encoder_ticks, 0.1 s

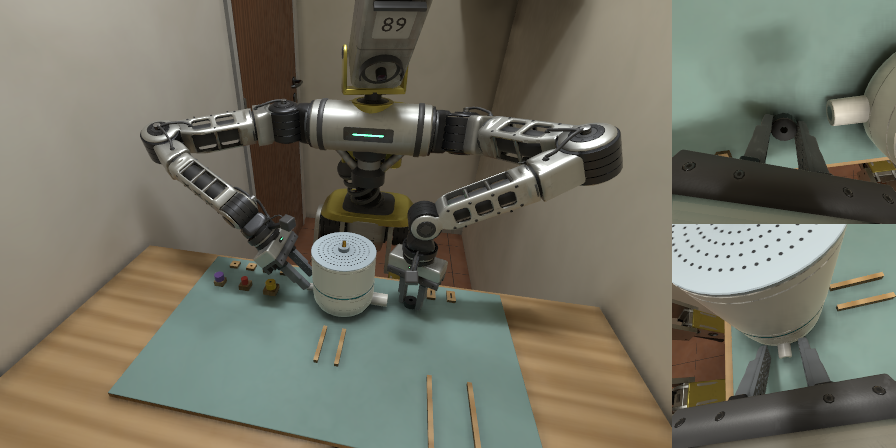R joints 83 63 -107 125 -79 37 -41, 337 -100 64, 1 67 -74, 100 -1 1, 36. L joints 104 37 -125 125 -96 62 63, 330 137 31, 0 0 -100, -40 -92 0, 29. Torso joints 395. Base. Camera 915 73 583, -83 -15 -53, -19 98 1
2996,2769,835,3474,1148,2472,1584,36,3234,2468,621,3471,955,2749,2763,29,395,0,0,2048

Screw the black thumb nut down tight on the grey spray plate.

2965,2757,824,3456,1127,2446,1573,36,3280,2487,652,3492,1013,2784,2743,1,395,0,0,2048
